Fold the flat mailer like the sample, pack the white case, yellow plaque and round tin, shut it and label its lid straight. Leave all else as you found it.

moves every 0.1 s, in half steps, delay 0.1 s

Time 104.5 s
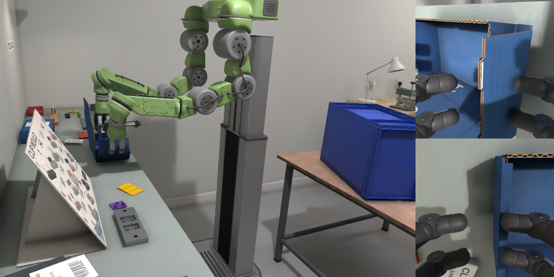C516 R382608617496600497546499411028t519478630i518522630m482523630r482478630e452565650 L409600564467570564532572438049t518533630i518468631m482468631r482532631e497554560

L484484531524500512500t500498500
L485492529515500508500
L487500530502500500500
L487506528491500496500t500501500
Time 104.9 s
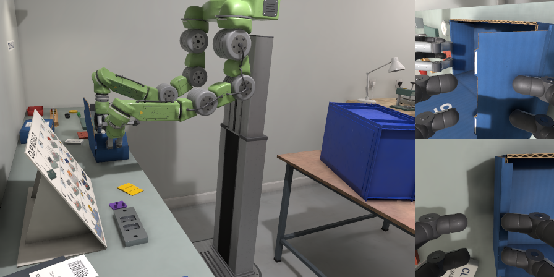C516 R382608617496600497546499411028t519478630i518522630m482523630r482478630e452565650 L406596571463557573526582449047t518531631i518468631m482468631r482532631e497555561

L487514528474500488500
L487522528460500480500
L487532528443500470500
L489534522442500469500
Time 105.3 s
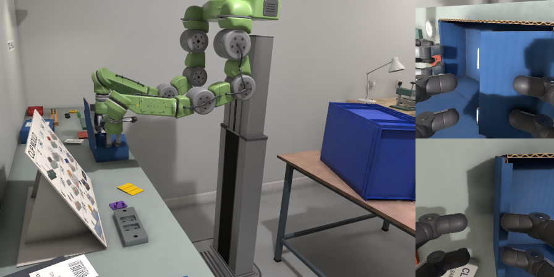C516 R382608617496600497546499411028t519478630i518522630m482523630r482478630e452565650 L403600576470575559534566433047t518531630i518468631m482468631r482531630e493553565

L500516498481500491500
L515496473527500515500
Ri500519509 L522498460538498520500t500502502r500502501
Ri500518509 L519514463524498512500r500503501
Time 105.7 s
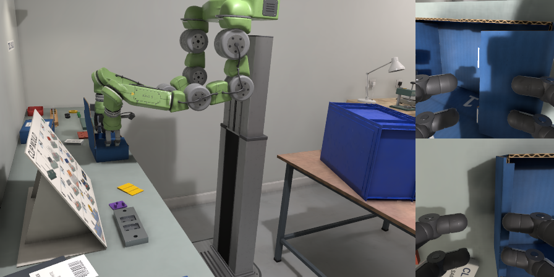C516 R382608617496600496546499411029t519478630i518524630m482523630r482478630e452565650 L404601574472580554536560429046t518530630i518468631m482468631r482530630e495553564

Ri500518509 L512530476499500498500t500504502
Ri500518509 L506540491478502489500r500504502
Ri500519509 L502518499478502489500t500506503
L503486495489500493500t500505503r500503501
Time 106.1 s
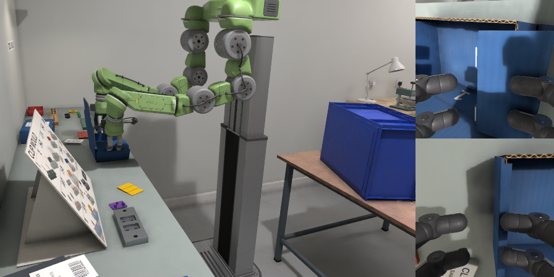C516 R382608617496600497546499411028t519478630i518522630m482523630r482478630e452565650 L406604569474583550538556426047t518531630i518468631m482468631r482532631e494553564

L516462469504498501500t500503502
L531454442512498509500
L541470423511496513500t500500499r500499500
L546494419505494514500t500498499
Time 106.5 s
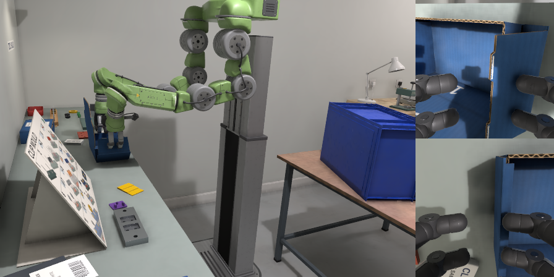C516 R382608617496600497546499411029t519478630i518523630m482523630r482478630e452565650 L410597562472581551537559428051t518535632i518468631m482468631r482534631e498551562

L545520422499490514500t500497499
L541540434495490513500t500498499r500499499
L524560459498494508500
Ri500518509 L507568487501496504500
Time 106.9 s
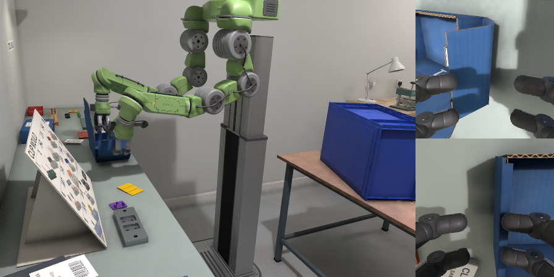C516 R382608617496600497546499411028t519478630i518523630m482523630r482478630e452565650 L419602546461578549536562430048t518532631i518468631m482468631r482533631e506556561

L491552519505498503500
L480522540509500506500
L470500557515500508500
L468490566519500509500
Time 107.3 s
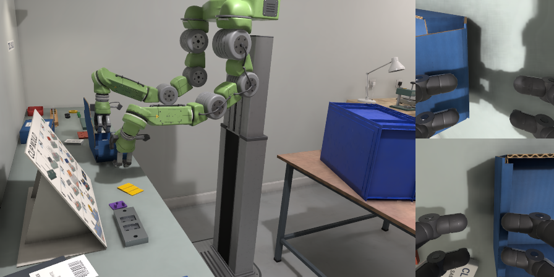C516 R382608617496600497546499411028t519478630i518522630m482523630r482478630e452565650 L417610551457574553534567434048t518532631i518468631m482468631r482532630e506559562

L467486570513500507500
L467488568503500503500
L469494558491500496500
L475504545480500489500i500499500
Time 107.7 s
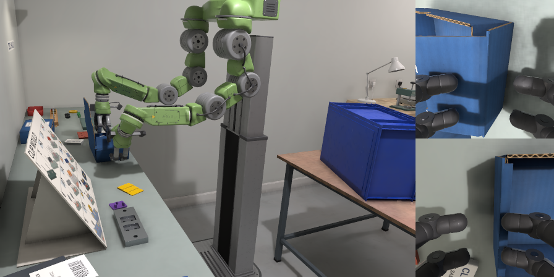C516 R382608617496600497546499411028t519478630i518522630m482523630r482478630e452565650 L410608566456569557532572438048t518532631i518469631m482468631r482532630e505560565

L484510531465500483500
L491512520456500479500
L495508511456498479500
L497508503458498480500
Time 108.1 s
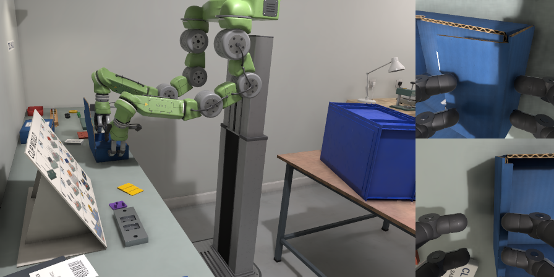C516 R382608617496600497546499411028t519478630i518523630m482523630r482478630e452565650 L407610571466587537540549422049t518533631i518468630m482468631r482532630e502557569

L498512501460500478500
L498514501462500480500
L500510502474500488500
hold
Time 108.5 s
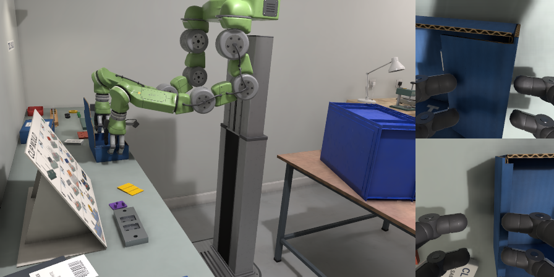C516 R382608617496600497546499411029t519478630i518523630m482523630r482478630e452565650 L406613571479597510545519413049t518532631i518468630m482468631r482532630e496555571

Ri500517509
Li500500501
L500502498498500500500t500497500m500503500r500497500
L500510498487500493500t500495500m500505500r500495500
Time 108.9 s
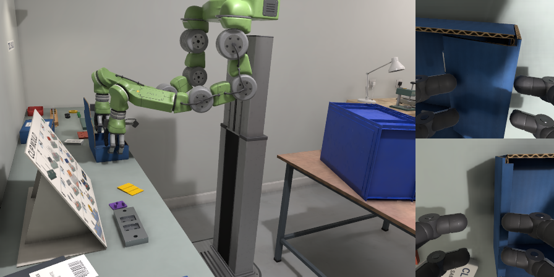C516 R382608617496600497546499411029t519478630i518523630m482523630r482478630e452565650 L407613571480598509545517412049t518532631i518468630m482468631r482532630e496555572

L500518498478500489500i500501500m500505500
L501524496478500489500t500494500m500505500r500495500
L501524494483500492500t500495500m500505500r500495500
L504522493t500501500m500501500r500495500
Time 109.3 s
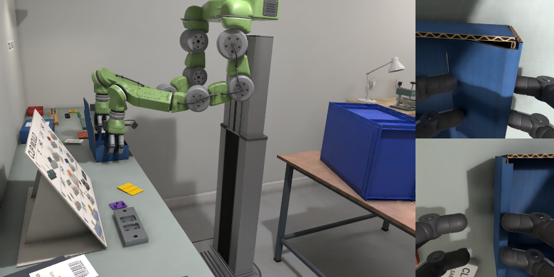C516 R382608617496600497546499411029t519478630i518523630m482523630r482478630e452565650 L407617570487599496546502411042t518526631i518468631m482474631r482527630e492555574

L504518493m500499500r500495500
L504514493r500495500
L503510495r500495500
L503506495r500495500
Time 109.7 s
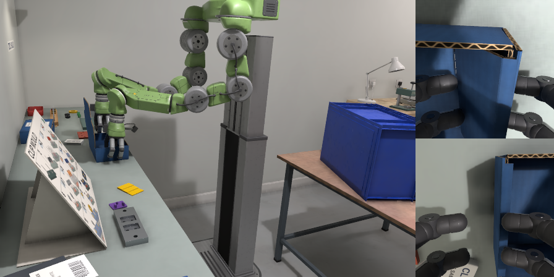C516 R382608617496600497546499411029t519478630i518523630m482523630r482478630e452565650 L408620569488599494546500411044t518528631i518468631m482473630r482521630e492556573

Lr500498500
L501502496t500492497i500511496m500511496r500491495
L501502496t500485494i500521491m500521490r500482489
Lt500482491i500527486m500528484r500476484
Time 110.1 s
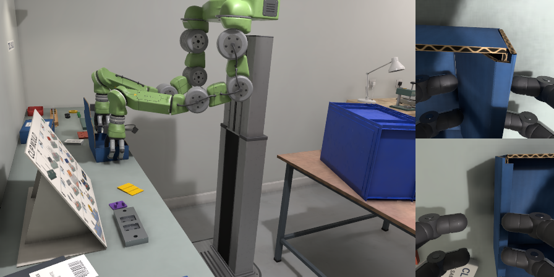C516 R382608617496600497546499411029t519478630i518523630m482523630r482478630e452565650 L408620568488599494546500411034t518524629i518474629m482475629r482516629e492556573

L500498498t500488495i500519491m500521488r500479487
Ri500517509 L500498498t500493497i500514493m500518490
Lt500492499i500510499m500514495r500478488
L500496502t500492498i500509499m500514495r500478487
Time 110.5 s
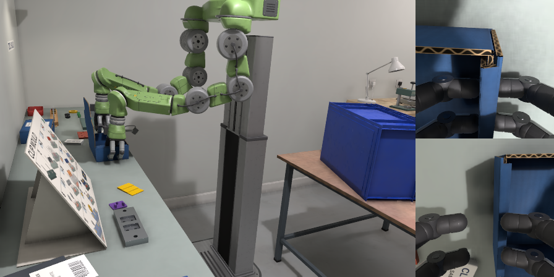C516 R382608617496600497546499411028t519478630i518522630m482523630r482478630e452565650 L409621567488599494546500411007t518512625i518489622m482489624r482511627e493556573

hold
L498500500t500492495i500510495m500515491r500478483
hold
hold
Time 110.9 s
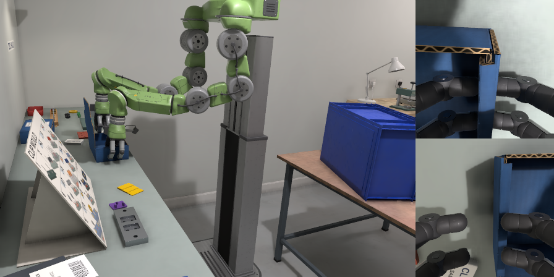C516 R382608617496600497546499411028t519478630i518522630m482523630r482478630e452565650 L409620567488599494546500411006t518510627i518489625m482489627r482510629e493556573

L500502500
Lr500478482
hold
Li500510495
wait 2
L500508500t500496498i500505498m500508496r500487492
Ri500518509 L500512500t500501500i500501500m500501500r500499500
L500508500i500499500m500499500r500501500
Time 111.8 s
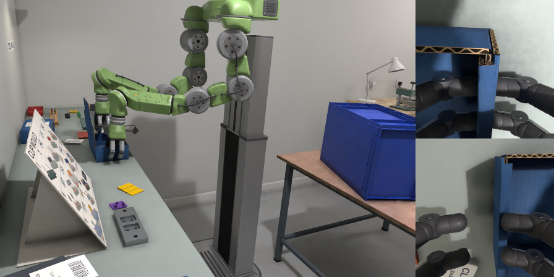C516 R382608617496600497546499411028t519478630i518522630m482523630r482478630e452565650 L409621567488599494546500411006t518510626i518489625m482488627r482510629e493556573

L500504500t500502500m500498500r500502500
L498496501t500502500i500498500m500498500r500502500
L498486501t500503500i500497500m500497500r500503500
L496464501501500496500t500510504i500491503m500492502r500511501
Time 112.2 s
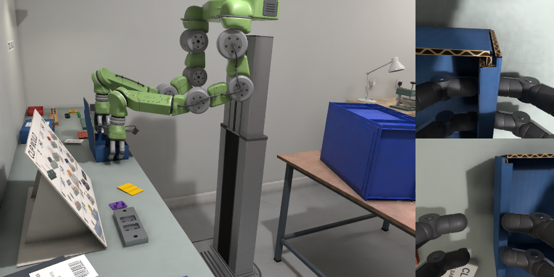C516 R382608617496600497546499411029t519478630i518523630m482523630r482478630e452565650 L409621567488599494546500411010t518513627i518487625m482486627r482512629e493556573

Ri500517509 L496444501504500493500t500510503i500491504m500493503r500512501
L492434498504500491500t500506503i500494504m500494503r500508501
L495442495505500489500
L504462482504500491500m500498501
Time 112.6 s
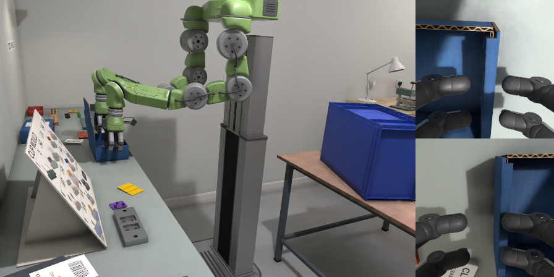C516 R382608617496600497546499411029t519478630i518523630m482523630r482478630e452565650 L408611567492600496546500411027t518522630i518479629m482480629r482523630e490551573

L513484472i500499501
L514504475
L511516482
L504522491
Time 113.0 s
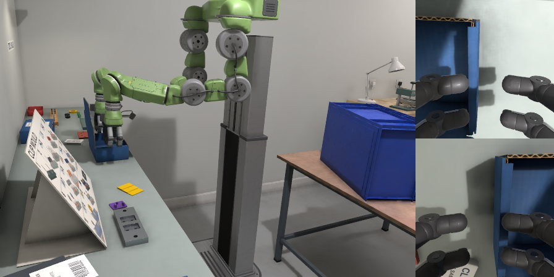C516 R382608617496600497546499411029t519478630i518523630m482523630r482478630e452565650 L410607563496600498546500411028t518522631i518478630m482478630r482523630e489549571

L500522498
Ri500516509 L500522500
L500524498
L503524497i500497504m500498502
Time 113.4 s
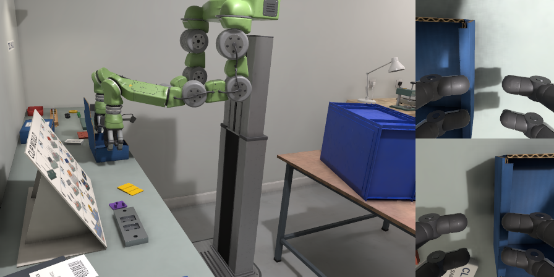C516 R382608617496600497546499411029t519478630i518523630m482523630r482478630e452565650 L410609562495600498546500411026t518522631i518480627m482479629r482523630e489550570

Li500497505
L503522495i500496506m500497503
Li500495507m500497504
Li500495508m500496504
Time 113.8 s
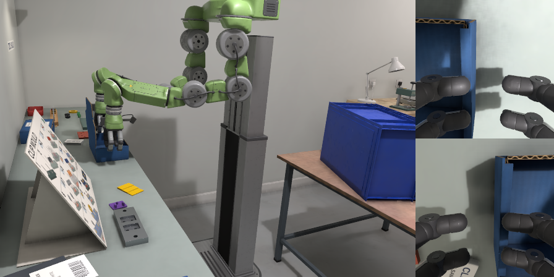C516 R382608617495600497546499411029t519478630i518523630m482523630r482478630e452565650 L410609562495600499546501411026t518522631i518480627m482479628r482523630e489550570

Li500494508
R504518499t500497500i500519508m500503500r500497500 L503520495t500503500i500490508m500492504r500502500
R502506500t500491501i500526507m500508500r500492500 L501504494t500509501i500482508m500485504r500508500
R504492501i500528506r500492500 L501486494i500480508m500483504
R519480480i500527505 L505474487i500480506m500485502
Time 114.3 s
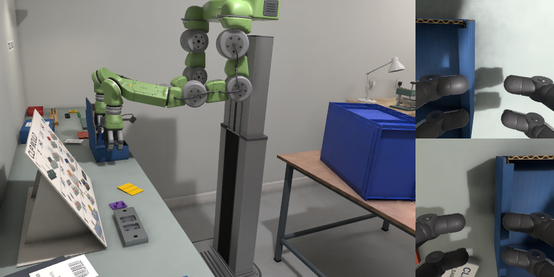C516 R382608617496600497546499411042t519472631i518531634m482527631r482473631e452565650 L410608562496600498546501411037t518528631i518475631m482472632r482527630e489549570

R535472457t500498499i500500497 L511466478500504502500t500502500i500488502m500497499
R554482439499500504500i500486495 L519468472506528510500t500500499i500504497m500504498
R564500429i500484495 L523480473513556515500t500500499i500509496m500506498
R563520425i500490497 L524488471516570518500
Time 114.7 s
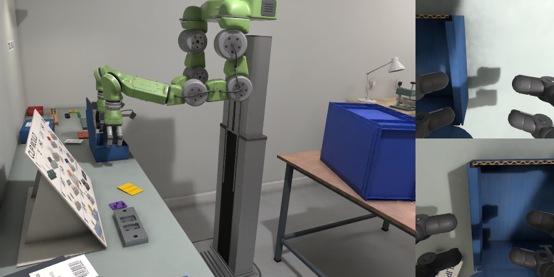C516 R389605607494600497546500411053t519469630i518538633m482531630r482469631e457564648 L412603557492600502533505406052t518531631i518463634m482466632r482531630e494549568

R554536431500500502500 L517488471518570519500i500504498
R532560454 L511492470519570517500i500502499
R513578480 L506494468518570519500m500501500
R503576497 L481496458512566528500
